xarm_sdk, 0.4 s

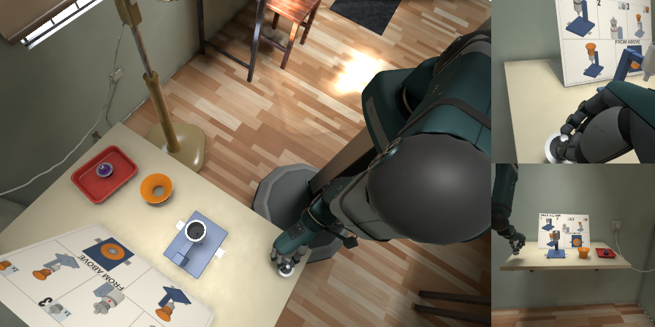R 344 240 82, 1 54 -84, 100 -1 0, 5, tips 15 35 124, 21 58 125, 4 53 124. Base. Camera 531 220 787, -18 -36 -92, -97 20 11
arm.set_servo_cartesian([344.4, 240.3, 82.3, 179.8, -32.4, 89.6])
arm.set_gripper_position(48)
arm.move_thumb(15.0, 35.1, 124.3)
arm.move_index(21.4, 57.9, 125.5)
arm.move_middle(3.8, 53.2, 124.4)
base.move(0.0, 0.0, 0.0)

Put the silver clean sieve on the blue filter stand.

arm.set_servo_cartesian([346.0, 240.1, 97.3, 179.8, -32.4, 89.5])
arm.set_gripper_position(0)
arm.move_thumb(16.2, 41.6, 123.2)
arm.move_index(20.9, 52.3, 123.5)
arm.move_middle(3.8, 53.6, 124.6)
